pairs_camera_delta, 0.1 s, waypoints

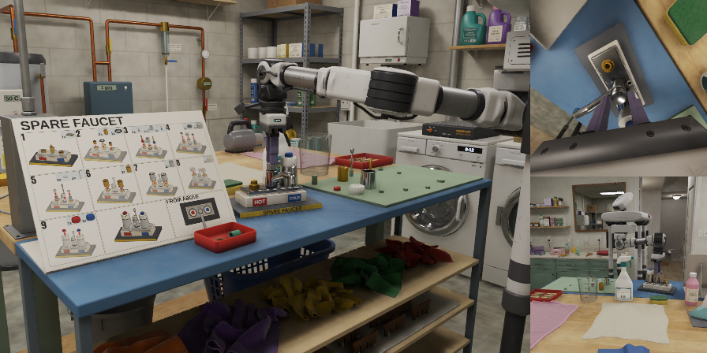R 18 -48 1248, -1 98 21, -21 -20 96, 32. Base. Camera 1208, 1 -98 -21

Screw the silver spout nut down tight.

position x=+0 y=-18 z=-4 rotation rx=+0.4 ry=-50.2 rz=-10.6 | base forward=+1 left=+0 turn_left=+0.0
